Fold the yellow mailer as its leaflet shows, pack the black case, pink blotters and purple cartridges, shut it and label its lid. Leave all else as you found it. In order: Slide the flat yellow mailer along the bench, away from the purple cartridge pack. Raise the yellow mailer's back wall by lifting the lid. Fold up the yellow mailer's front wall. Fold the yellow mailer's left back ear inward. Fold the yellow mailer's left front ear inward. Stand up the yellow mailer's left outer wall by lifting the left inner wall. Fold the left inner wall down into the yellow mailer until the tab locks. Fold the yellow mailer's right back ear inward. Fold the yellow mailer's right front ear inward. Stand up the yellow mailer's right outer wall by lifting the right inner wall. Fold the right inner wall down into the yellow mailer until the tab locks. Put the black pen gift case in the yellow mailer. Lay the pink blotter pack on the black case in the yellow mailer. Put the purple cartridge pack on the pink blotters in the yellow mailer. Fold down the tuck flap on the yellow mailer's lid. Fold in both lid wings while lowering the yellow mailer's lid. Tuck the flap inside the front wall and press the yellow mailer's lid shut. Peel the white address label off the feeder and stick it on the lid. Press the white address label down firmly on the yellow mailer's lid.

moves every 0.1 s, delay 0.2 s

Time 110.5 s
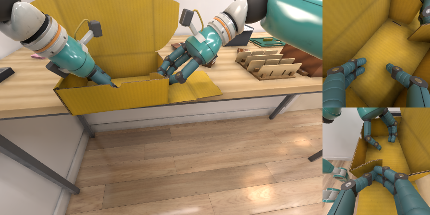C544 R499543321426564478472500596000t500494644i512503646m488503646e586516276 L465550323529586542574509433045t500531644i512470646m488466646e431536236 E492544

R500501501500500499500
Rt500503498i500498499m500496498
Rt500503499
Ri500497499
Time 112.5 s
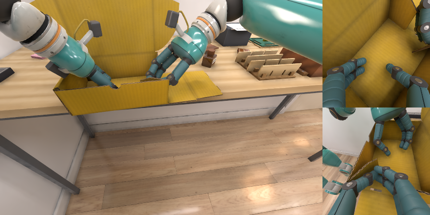C544 R495544318430564468458500591000t500496644i512503646m488503646e581515279 L465550323529586542574509433045t500530644i512470646m488466646e431536236 E492544

R500502500499502500500t500509496i500492497
R515501504498512500500t500503498i500498498m500498498
R533501509498523499500t500492500i500508500m500508500
R542500512500526500500t500483502i500516501m500514501 Li500501500
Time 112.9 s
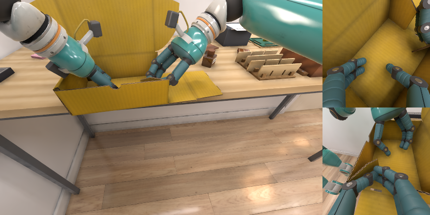C544 R496544318430564469460501592000t500497644i512502646m488502646e584516277 L465550323529586542574509433045t500531644i512470646m488466646e431536236 E492544

R540498510502522500500t500493502i500505501m500506501 Lt500499501
R535498507507517500500t500491501i500509501m500510501
R531497504512514500500t500487500i500513500m500514500
R529496501517513499500t500479500i500522500m500522500 L499516500
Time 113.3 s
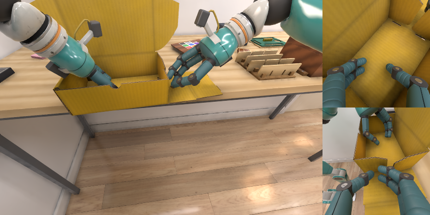C544 R512543323424564495493499600010t500486645i512512647m488512646e601519264 L465550323529586543574509433045t500530644i512470646m488466646e431536236 E492544

R527494499520513497500t500482500i500519500m500519500 Lt500500502i500499501m500504501
R525494497520513496500
R523494496520512495500
R521496496518510494500 Lt500501501
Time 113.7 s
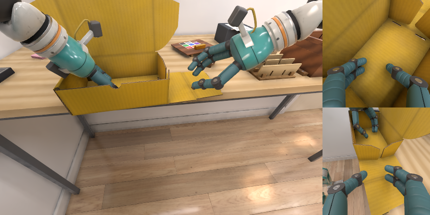C544 R524540323427563527512473596049t500466646i512532647m488532647e613520248 L465550323529586543574509433045t500530644i512470646m488466646e431536236 E492544

R519498496516509493500 Lm500503500
R517502496512506491500 Lt500502501
R515506496509503490500 Li500499500
R513511496507500487500
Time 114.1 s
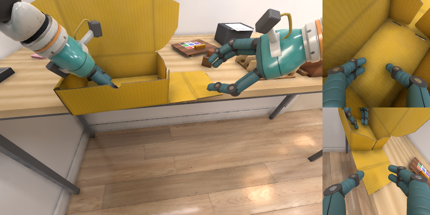C544 R533539321439559552521448583054t500464645i512535647m488535647e617521235 L465550323529586543574509433045t500530644i512470647m488466646e431536236 E492544

R511514496505498486500
R507510498502497490500
Li500501500
R500502502 Lt500501502
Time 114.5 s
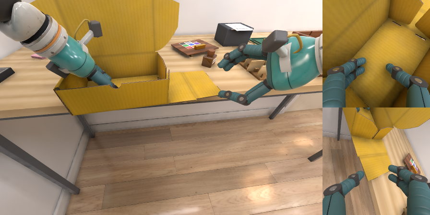C544 R539543319449563558510437577055t500464645i512535647m488535647e619520232 L465550323529586543574509433046t500530644i512469647m488466646e431536236 E492544

Lm500503501
hold
hold
R499514501
R498527500500501500500 Lt500502501i500499499
